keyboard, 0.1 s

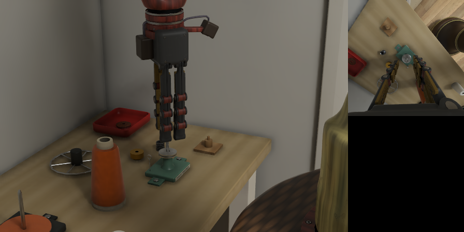R -19 401 949, 0 100 1, 37 1 -93, 42. Base. Camera 496, -1 38 93, 100 1 0

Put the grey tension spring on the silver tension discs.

> a3 r1 w19
